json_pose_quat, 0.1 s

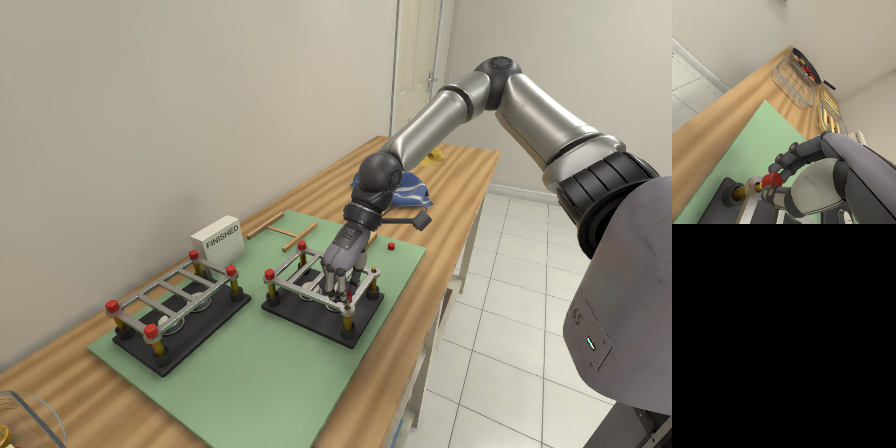R 418 -78 123, 0 1 -100, 47 88 0, 11, tips 13 28 105, 20 51 106, 6 52 105, -8 36 47. Base. Camera 329 312 497, 22 -83 -51, -97 -25 -2
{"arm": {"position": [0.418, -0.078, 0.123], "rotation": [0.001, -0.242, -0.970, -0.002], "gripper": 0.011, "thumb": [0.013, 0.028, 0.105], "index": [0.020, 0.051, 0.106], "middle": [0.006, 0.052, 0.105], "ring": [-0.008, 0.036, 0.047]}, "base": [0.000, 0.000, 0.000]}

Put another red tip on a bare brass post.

{"arm": {"position": [0.419, -0.079, 0.118], "gripper": 0.000, "thumb": [0.014, 0.038, 0.102], "index": [0.019, 0.044, 0.104], "middle": [0.005, 0.047, 0.104], "ring": [-0.008, 0.035, 0.047]}}
